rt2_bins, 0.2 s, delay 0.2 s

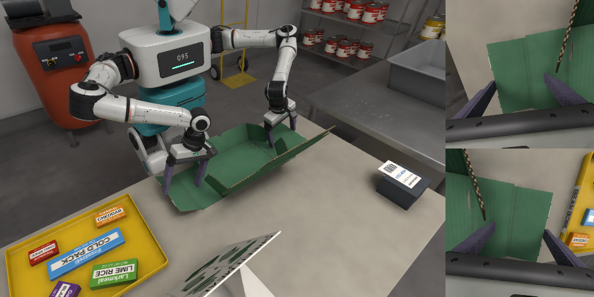R 445 -231 37, -3 -32 -95, -7 -95 32, 116. L 481 256 37, 2 31 -95, -6 -95 -31, 116. Base. Camera 999 -524 734, -58 49 -65, 64 76 1

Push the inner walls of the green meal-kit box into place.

0 128 132 131 117 129 128 26 128 124 131 139 127 128 27 128 128 128
